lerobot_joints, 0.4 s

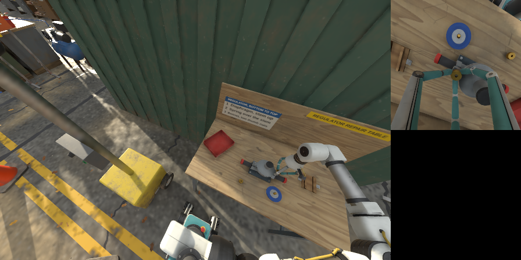R joints 121 58 -114 85 -77 90 120, 572 -345 116, 0 0 -100, 12 99 0, 22, tips 0 -16 198, 15 10 199, -16 7 199. Torso joints 290. Base. Camera 118 20 945, 52 25 -82, 42 -91 -1
{"j1.pos": 120.7, "j2.pos": 58.2, "j3.pos": -113.8, "j4.pos": 84.8, "j5.pos": -77.1, "j6.pos": 89.8, "j7.pos": 120.4, "grip.pos": 13, "thumb_x.pos": 0.0, "thumb_y.pos": -16.4, "thumb_z.pos": 198.1, "index_x.pos": 15.4, "index_y.pos": 9.9, "index_z.pos": 198.6, "middle_x.pos": -15.9, "middle_y.pos": 7.0, "middle_z.pos": 198.6, "t1.pos": 290.3, "forward.pos": 0.0, "left.pos": 0.0, "turn_left.pos": 0.0}

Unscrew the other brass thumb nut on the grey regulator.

{"j1.pos": 116.7, "j2.pos": 62.8, "j3.pos": -109.5, "j4.pos": 82.5, "j5.pos": -71.9, "j6.pos": 87.9, "j7.pos": 61.2, "grip.pos": 4, "thumb_x.pos": 0.0, "thumb_y.pos": 1.5, "thumb_z.pos": 191.2, "index_x.pos": -8.4, "index_y.pos": -5.6, "index_z.pos": 187.5, "middle_x.pos": 11.3, "middle_y.pos": -2.9, "middle_z.pos": 187.6, "t1.pos": 290.7, "forward.pos": 0.1, "left.pos": 0.0, "turn_left.pos": 0.0}
